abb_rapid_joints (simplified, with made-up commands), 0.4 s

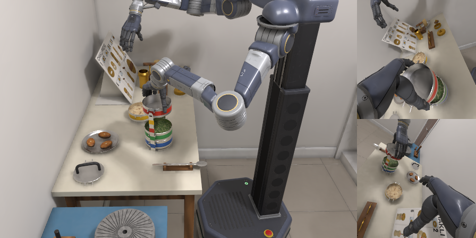R joints 62 78 -71 72 104 -84 -57, 525 -318 321, 0 1 -100, 42 91 0, 96, tips 13 -27 114, 21 121 114, 4 122 116, -13 122 113, -28 116 93. L joints 40 63 -88 94 80 -58 -25, 454 28 204, -2 -4 -100, -27 96 -3, 96, tips 16 16 121, 21 -114 120, 4 -114 122, -13 -110 121, -28 -103 103. Torso joints 697. Base. Camera 531 1156 883, -12 -82 -56, -99 14 -1
T_ROB_R: MoveAbsJ [61.6,78.4,-70.6,71.8,104.0,-84.1,-56.8], v10, fine, tool0;
T_ROB_R: g_MoveTo 96.0;
T_ROB_R: Set_thumb [13.5,-26.7,114.1];
T_ROB_R: Set_index [21.4,120.8,114.4];
T_ROB_R: Set_middle [4.2,121.5,115.7];
T_ROB_R: Set_ring [-12.7,121.8,112.5];
T_ROB_R: Set_little [-28.1,116.3,93.0];
T_ROB_L: MoveAbsJ [40.4,63.0,-88.1,94.3,80.3,-58.2,-25.3], v10, fine, tool0;
T_ROB_L: g_MoveTo 96.0;
T_ROB_L: Set_thumb [15.7,16.4,121.1];
T_ROB_L: Set_index [21.0,-113.5,120.3];
T_ROB_L: Set_middle [4.0,-114.2,122.2];
T_ROB_L: Set_ring [-12.7,-110.0,120.6];
T_ROB_L: Set_little [-28.3,-103.1,103.0];
Set_torso [696.5];
Set_base [0.0,0.0,0.0];

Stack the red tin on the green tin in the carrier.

T_ROB_R: MoveAbsJ [61.7,78.4,-70.6,71.8,104.0,-84.2,-56.8], v10, fine, tool0;
T_ROB_R: Set_thumb [14.9,-27.6,113.6];
T_ROB_R: Set_index [21.5,120.8,114.5];
T_ROB_R: Set_middle [4.4,121.7,115.6];
T_ROB_R: Set_little [-28.4,117.7,91.3];
T_ROB_L: MoveAbsJ [40.9,57.7,-93.3,89.4,77.7,-52.6,-30.5], v150, fine, tool0;
T_ROB_L: Set_thumb [11.4,-19.6,124.1];
T_ROB_L: Set_index [19.4,-77.6,127.3];
T_ROB_L: Set_middle [4.7,-92.9,125.0];
T_ROB_L: Set_ring [-9.7,-93.1,124.6];
T_ROB_L: Set_little [-27.6,-103.5,102.6];
Set_base [-0.1,0.1,0.0];
